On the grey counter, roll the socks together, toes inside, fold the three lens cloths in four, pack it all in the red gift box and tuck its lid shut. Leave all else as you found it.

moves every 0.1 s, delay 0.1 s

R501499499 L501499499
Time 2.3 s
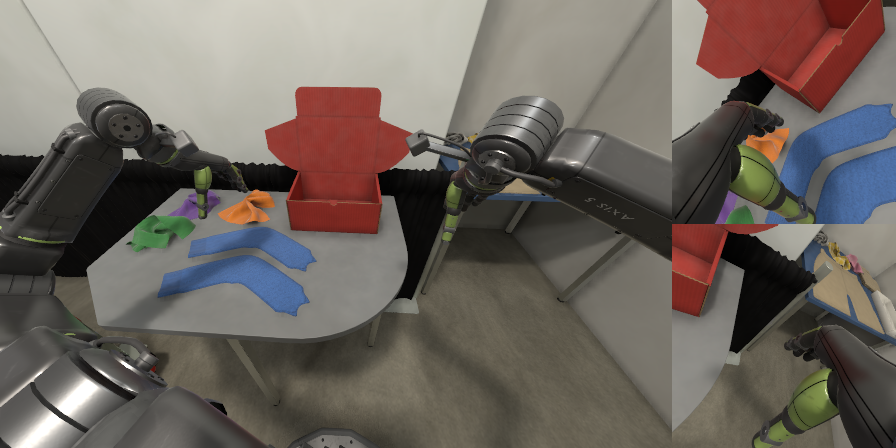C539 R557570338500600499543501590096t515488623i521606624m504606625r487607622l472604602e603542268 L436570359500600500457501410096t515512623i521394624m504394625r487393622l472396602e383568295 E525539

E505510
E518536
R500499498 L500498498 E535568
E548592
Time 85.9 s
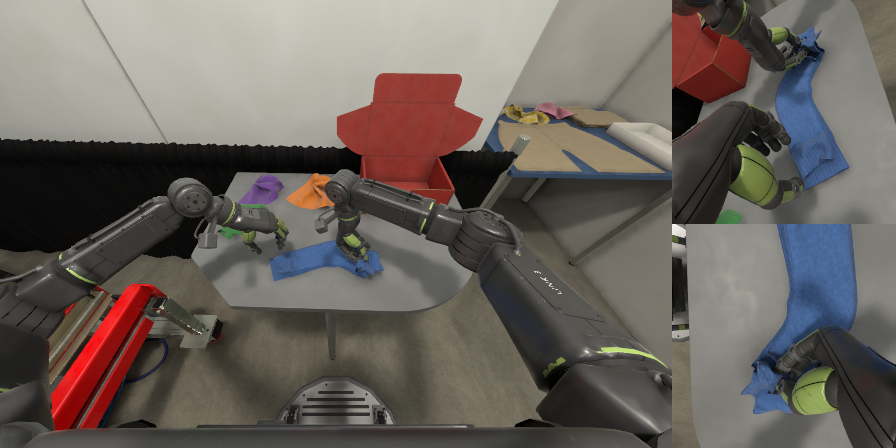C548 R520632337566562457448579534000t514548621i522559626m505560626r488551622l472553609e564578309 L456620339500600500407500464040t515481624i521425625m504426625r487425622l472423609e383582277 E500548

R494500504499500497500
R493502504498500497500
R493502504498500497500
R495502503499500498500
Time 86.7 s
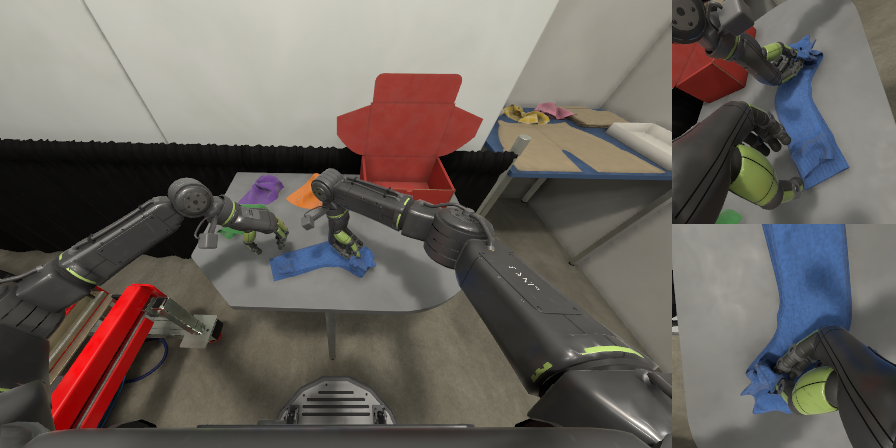C548 R515634340570556455454583531000t514548621i522559626m505560626r488551622l472553609e552577311 L456620339500600500407500464040t515481624i521425625m504426625r487425622l472423609e383582277 E500548

hold
R500501499500500502500
R499503500501500503500
R498503501502500503500
R498503501502500503500
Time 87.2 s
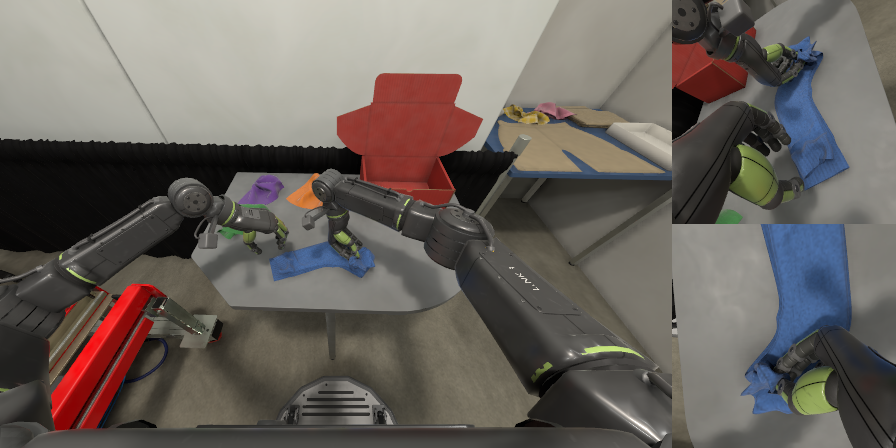C548 R515635340568557455452582531000t514548621i522559626m505560626r488551622l472553609e553577310 L456620339500600500407500464040t515481624i521425625m504426625r487425622l472423609e383582277 E500548

R498503500502500503500
R498503500
R499501500501500502500
hold
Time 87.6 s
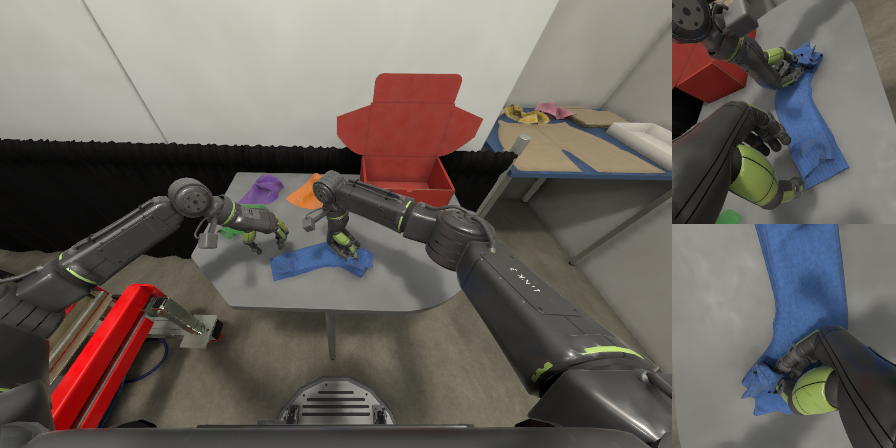C548 R514636341566561456449579533000t514548621i522559626m505560626r488551622l472553609e553578310 L456620339500600500407500464040t515481624i521425625m504426625r487425622l472423609e383582277 E500548

hold
hold
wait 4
R502498499t506527484i497476489m500485493
Rt504513494i498484494m500490496r500502500l500503500
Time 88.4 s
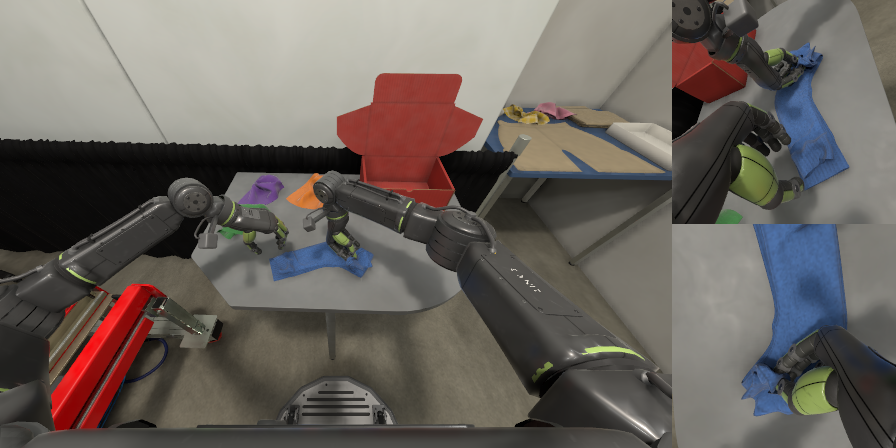C548 R513637341566562457448579534000t514548621i522559626m505560626r488551622l472553609e554578310 L456620339500600500407500464040t515481624i521425625m504426625r487425622l472423609e383582277 E500548

R501498499t502494502i498496498m500497498r500506500l500506500
Rt501487504i499500499m500499499r500507500l500507500
R501498499t502486504i498500499l500506500
Rt502489502m500500499
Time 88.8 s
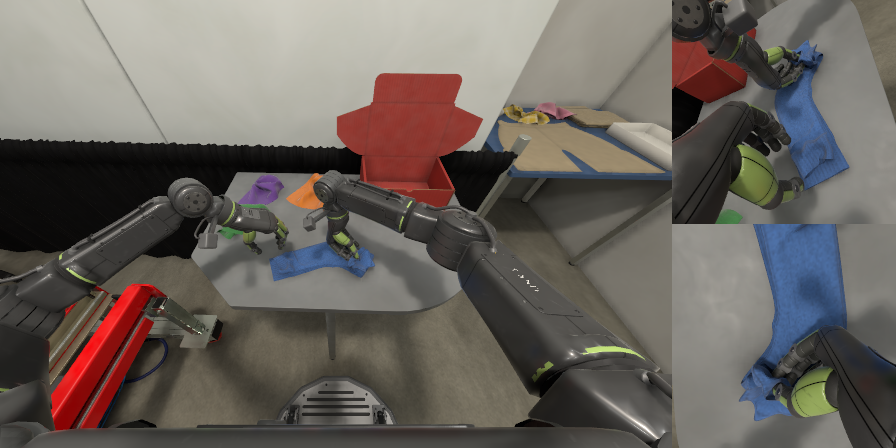C548 R514636341566562457448579534006t515537624i521558625m504558625r488558622l472559609e554578310 L456620339500600500407500464040t515481624i521425625m504426625r487425622l472423609e383582277 E500548

Rt501494501i500502500m500502500r500503500l500503500
Rt500498500i500502500
R501498499t499501499
hold
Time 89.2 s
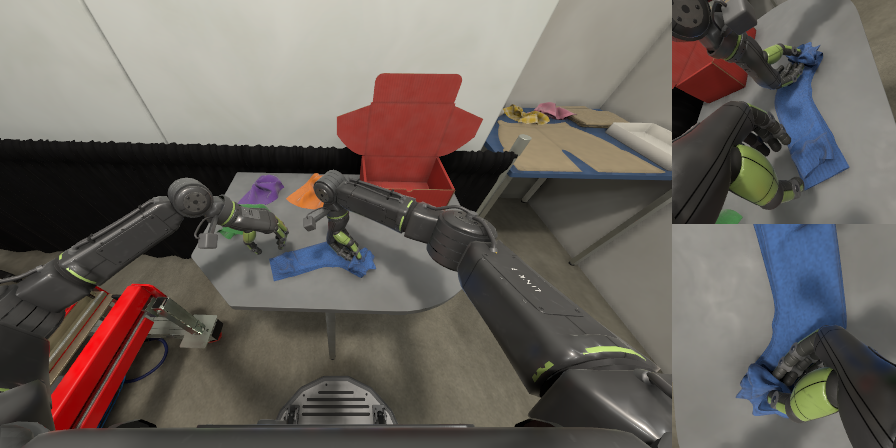C548 R514636341566562457448579534013t515532625i521560625m504560625r488560622l472562609e554578310 L456620339500600500407500464040t515481624i521425625m504426625r487425622l472423609e383582277 E500548

Rt500499500i500502500m500502500r500502500l500503500
Rt500498500
Rm500502500
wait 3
R498498501
R496498503
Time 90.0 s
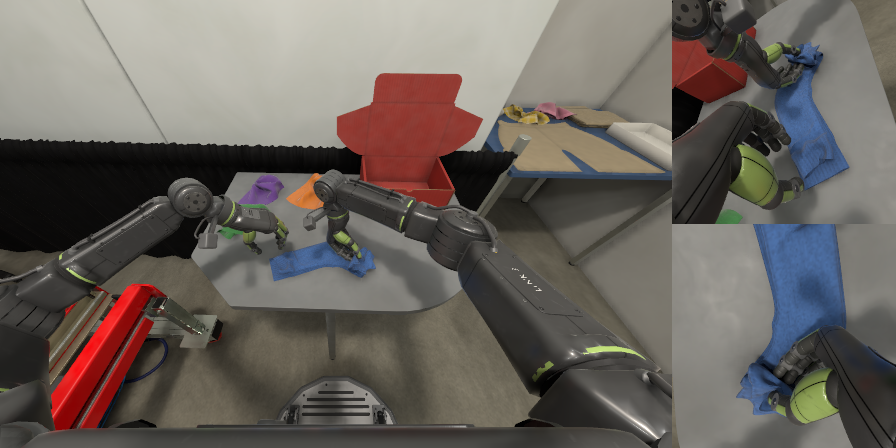C548 R514636341566562457448579534016t515531624i521562625m504562625r488562622l472565609e554578310 L456620339500600500407500464040t515481624i521425625m504426625r487425622l472423609e383582277 E500548

R493499504501500501500
R492499504502500503500
R492498505503500504500
R493498505504500504500t500499500i500502500m500502500r500502500l501501500
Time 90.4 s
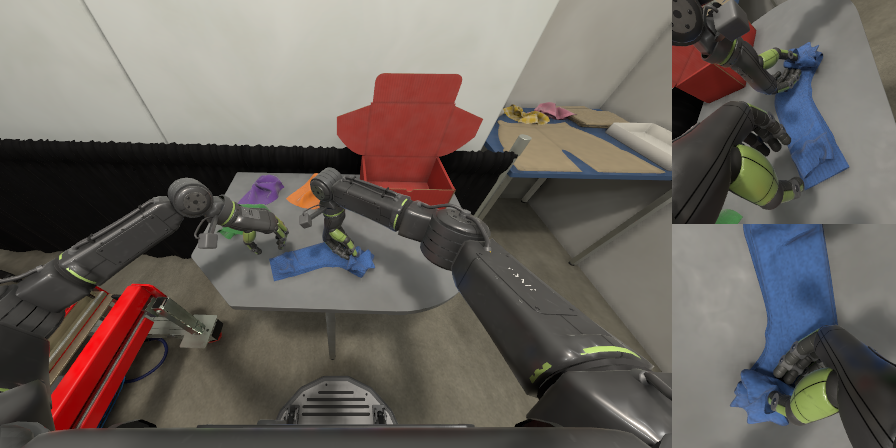C548 R510636344564564458446577535016t515531624i521562625m504562625r488562622l472565609e551577310 L456620339500600500407500464040t515481624i521425625m504426625r487425622l472423609e383582277 E500548

R493496504505500507500
R492493504506500509500t500497500i500503500m500503500r500503500l500503500
R494491504507500511500l500502500
R497490502508500512500t500496500i500504500m500504500r500504500l500504500
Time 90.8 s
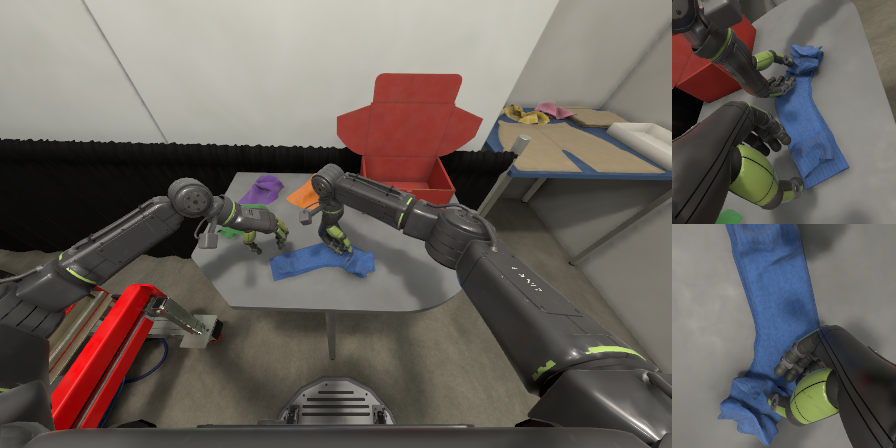C548 R506634346557574463438567541020t515530624i521564625m504565625r488565622l472567609e553577310 L456620339500600500407500464040t515481624i521425625m504426625r487425622l472423609e383582277 E500548

R500489500508500513500t500497500m500503500
R502489498508500513500t500495500i500505500m500505500r500505500l500505500
R502488498507500512500m500503500e527501496
R502487498507500512500t500494500i500505500m500505500r500505500l500505500
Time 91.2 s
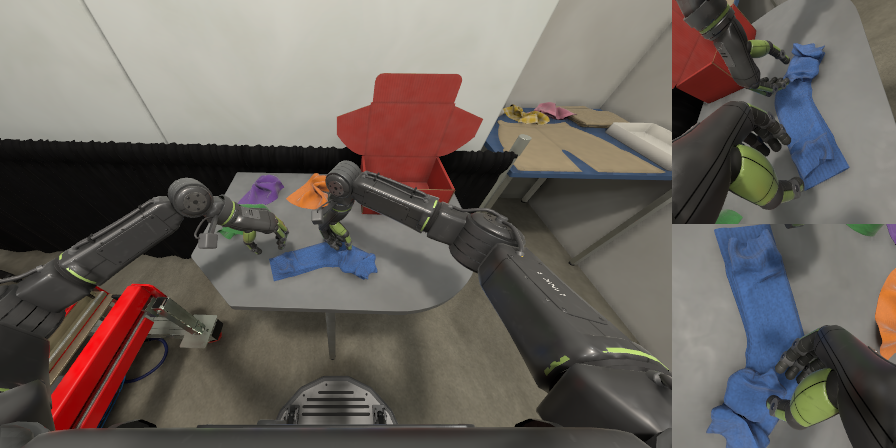C548 R505630347540588474426547548031t515524624i521570625m504570625r488570622l473572609e568579309 L456620339500600500407500464040t515481624i521425625m504426625r487425622l472423609e383582277 E500548

R502486499507500512500t500496500
R503486498507500512500t500496500i500504500m500504500r500504500l500504500
R503488498506501509500m500502500
R503492498504501506500
